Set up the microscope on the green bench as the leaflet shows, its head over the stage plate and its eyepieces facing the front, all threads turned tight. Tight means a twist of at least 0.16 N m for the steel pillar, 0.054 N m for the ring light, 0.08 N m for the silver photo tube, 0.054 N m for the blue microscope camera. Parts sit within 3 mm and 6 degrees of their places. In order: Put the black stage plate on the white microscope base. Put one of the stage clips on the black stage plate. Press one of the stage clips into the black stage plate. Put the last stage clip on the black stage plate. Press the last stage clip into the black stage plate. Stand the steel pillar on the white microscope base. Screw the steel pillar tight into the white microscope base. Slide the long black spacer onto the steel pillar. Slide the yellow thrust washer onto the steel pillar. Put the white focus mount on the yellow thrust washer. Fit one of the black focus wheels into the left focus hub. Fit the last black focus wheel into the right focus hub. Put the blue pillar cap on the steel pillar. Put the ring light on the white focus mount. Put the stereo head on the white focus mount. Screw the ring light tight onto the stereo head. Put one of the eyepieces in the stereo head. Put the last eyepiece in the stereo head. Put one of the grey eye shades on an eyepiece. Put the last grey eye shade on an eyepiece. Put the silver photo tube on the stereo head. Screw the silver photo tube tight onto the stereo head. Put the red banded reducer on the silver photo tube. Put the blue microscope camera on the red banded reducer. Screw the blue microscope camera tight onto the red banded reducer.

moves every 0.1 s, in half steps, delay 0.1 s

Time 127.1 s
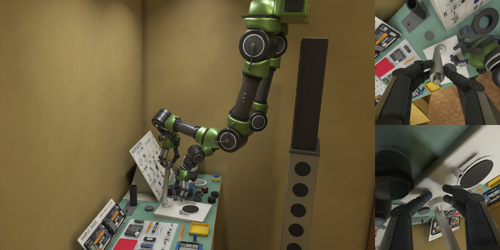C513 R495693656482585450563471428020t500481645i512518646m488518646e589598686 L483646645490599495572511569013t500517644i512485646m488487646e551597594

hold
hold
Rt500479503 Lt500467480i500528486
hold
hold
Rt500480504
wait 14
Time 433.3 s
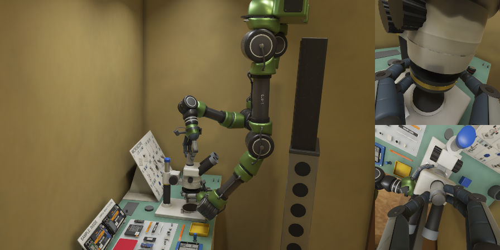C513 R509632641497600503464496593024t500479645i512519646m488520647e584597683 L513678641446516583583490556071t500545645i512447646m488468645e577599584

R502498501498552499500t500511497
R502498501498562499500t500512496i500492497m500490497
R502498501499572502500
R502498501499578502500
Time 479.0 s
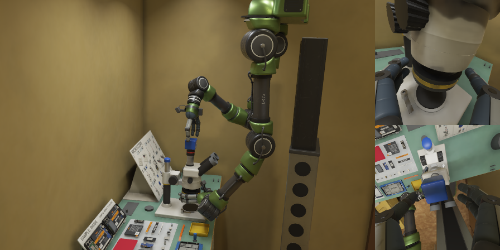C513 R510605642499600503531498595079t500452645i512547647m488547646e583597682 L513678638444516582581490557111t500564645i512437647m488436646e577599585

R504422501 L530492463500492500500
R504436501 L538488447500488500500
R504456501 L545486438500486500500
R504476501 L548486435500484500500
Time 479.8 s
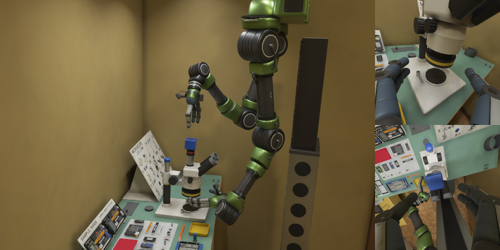C513 R510593642499600503532498595079t500452645i512547647m488547646e576594679 L524674621434516573573490568110t500564645i512437647m488437646e587596598

hold
hold
hold
hold
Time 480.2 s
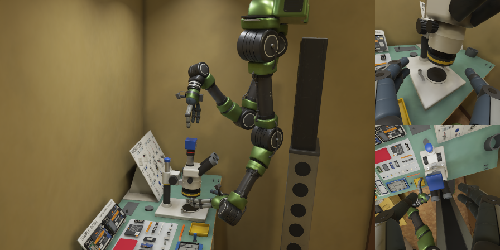C513 R510593642499600503531498595079t500452645i512547647m488547646e576594679 L525674621434516573573489568110t500564645i512437647m488437646e587596599

hold
hold
hold
hold
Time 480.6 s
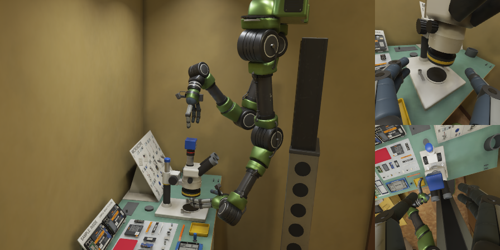C513 R510593642499600503531498595079t500452645i512547647m488547646e576595679 L525674621434516573573489568110t500564645i512437647m488437646e587596599

hold
hold
hold
hold
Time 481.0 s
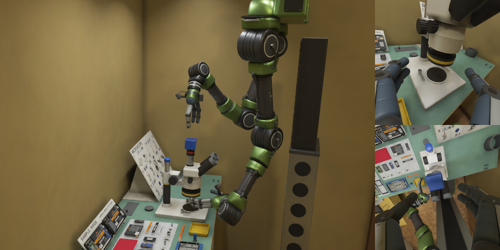C513 R510593642499600503531498595079t500452645i512547647m488547646e576595679 L525674621434516573573489568110t500564645i512437647m488437646e587596599

done
